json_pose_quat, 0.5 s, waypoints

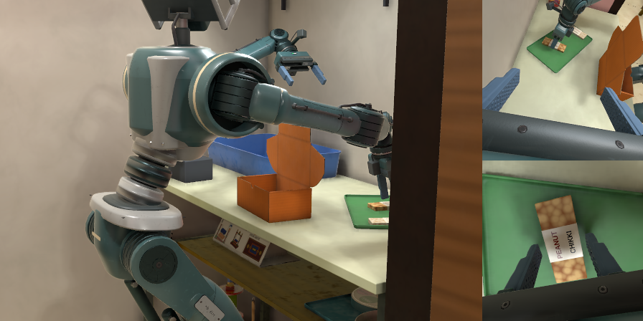R 608 -81 774, 21 -4 -98, -21 -98 -1, 60. L 577 296 1068, 0 -82 -58, -100 0 0, 110. Base. Camera -660 -1556 1231, 47 86 -18, 88 -48 0
{"right": {"position": [0.608, -0.081, 0.774], "rotation": [0.007, 0.989, -0.107, 0.106], "gripper": 0.060}, "left": {"position": [0.577, 0.296, 1.068], "rotation": [0.326, 0.629, -0.627, 0.324], "gripper": 0.110}, "base": [0.000, 0.000, 0.000]}

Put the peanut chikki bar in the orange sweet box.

{"right": {"position": [0.608, -0.081, 0.761], "rotation": [0.007, 0.988, -0.107, 0.107]}}
